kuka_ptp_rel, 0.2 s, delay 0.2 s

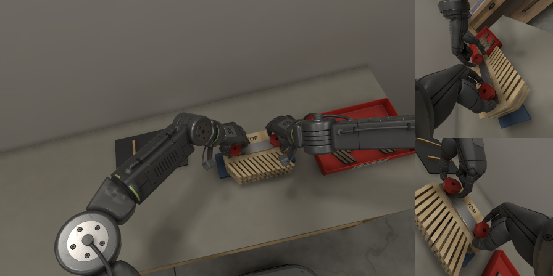R joints 116 28 -125 105 70 -44 69, 553 -60 121, -2 -1 -100, 94 34 -2, 25, tips 13 14 105, 13 66 105, 5 37 56, -9 34 50, -19 34 45. L joints 105 31 -116 84 131 -46 -46, 556 59 120, 0 2 -100, -16 99 2, 25, tips 14 -14 104, 13 -66 105, 5 -37 55, -8 -35 49, -18 -34 44. Torso joints 673. Base. Camera 268 114 814, 44 2 -90, -19 -97 -11

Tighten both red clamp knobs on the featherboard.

R: PTP_REL {A1 -5.37, A2 1.63, A3 6.76, A4 -3.96, A5 10.11, A6 -4.30, A7 -21.65}
R: GRIP(26.2)
R: SET_index({index_x 0.0, index_y -1.4, index_z 0.0})
R: SET_middle({middle_x 0.0, middle_y 0.0, middle_z 2.0})
R: SET_ring({ring_x 0.0, ring_y 0.0, ring_z 1.0})
L: PTP_REL {A1 3.24, A2 -3.51, A3 -4.42, A4 1.83, A5 -5.31, A6 3.66, A7 11.99}
L: GRIP(26.1)
L: SET_middle({middle_x 0.0, middle_y 0.0, middle_z 2.0})
L: SET_ring({ring_x 0.0, ring_y 1.1, ring_z 3.3})
L: SET_little({little_x 0.0, little_y 1.0, little_z 1.2})
